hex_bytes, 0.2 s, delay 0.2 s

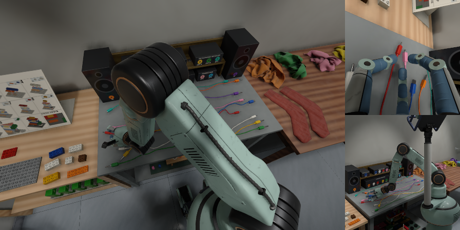R -299 658 304, -73 55 40, 20 -40 90, 24, tips 0 -20 147, 18 10 147, -17 10 146. Base. Head -15 58. Camera 714, 0 85 53, 100 0 0

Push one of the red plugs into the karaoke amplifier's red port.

82C811848800800800D41800800800800800800800800800800800800800800
